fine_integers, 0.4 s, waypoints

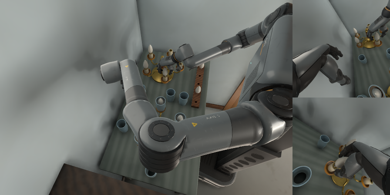R 522 -135 179, 0 -2 -100, 100 6 0, 43, tips 16 17 123, 26 76 125, 6 76 125, -13 41 60. L 630 136 364, 0 -1 -100, -62 78 0, 76, tips 16 0 124, 28 -93 125, 6 -93 125, -13 -40 67. Base. Camera 253 499 1018, 30 -42 -86, -89 -46 -8
52168,-13503,17946,21398,22809,-197,4282,1623,1690,12342,2620,7630,12526,560,7615,12489,-1333,4129,6042,62967,13623,36385,10324,-29647,74,7611,1633,-25,12351,2776,-9268,12486,560,-9305,12492,-1310,-4021,6662,0,0,0

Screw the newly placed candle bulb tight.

52319,-13412,17995,10187,29636,-116,4296,1631,1690,12342,2662,7720,12523,560,7698,12485,-1319,4057,6661,63035,13608,36359,10323,-29646,65,7589,1645,-33,12354,2779,-9240,12482,560,-9254,12491,-1328,-3989,6618,-6,0,-2
